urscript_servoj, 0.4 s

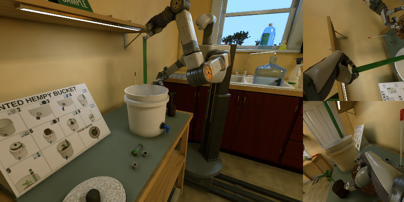R joints 42 35 -68 121 31 -29 88, 427 101 166, -18 87 -46, 95 28 16, 55, tips 15 -1 125, 15 94 125, 6 44 74, -10 40 66, -21 39 59. L joints 74 40 -11 102 84 -98 -63, 555 253 502, 79 -4 -61, 5 100 -1, 6, tips 15 -31 124, 16 -59 125, 7 -45 62, -10 -42 56, -22 -42 51. Torso joints 706. Base. Camera 682 1088 456, -18 -92 -34, -98 19 1
servoj([0.7385, 0.6131, -1.1920, 2.1155, 0.5335, -0.5025, 1.5320]) # right
rq_move(109) # right
set_thumb([0.015, -0.001, 0.125]) # right
set_index([0.015, 0.094, 0.125]) # right
set_middle([0.006, 0.044, 0.074]) # right
set_ring([-0.010, 0.040, 0.066]) # right
set_little([-0.021, 0.039, 0.059]) # right
servoj([1.2950, 0.7058, -0.1933, 1.7821, 1.4670, -1.7093, -1.1050]) # left
rq_move(239) # left
set_thumb([0.015, -0.031, 0.124]) # left
set_index([0.016, -0.059, 0.125]) # left
set_middle([0.007, -0.045, 0.062]) # left
set_ring([-0.010, -0.042, 0.056]) # left
set_little([-0.022, -0.042, 0.051]) # left
set_torso([0.706])
set_base([0.000, 0.000, 0.0000])

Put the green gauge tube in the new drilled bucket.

set_index([0.015, 0.093, 0.125]) # right
servoj([1.1978, 0.7235, -0.1718, 1.8378, 1.4624, -1.6728, -1.1146]) # left
rq_move(255) # left
set_thumb([0.018, -0.061, 0.112]) # left
set_index([0.022, -0.030, 0.111]) # left
set_middle([0.007, -0.045, 0.063]) # left
set_ring([-0.011, -0.042, 0.056]) # left
set_base([0.000, 0.000, 0.0001])
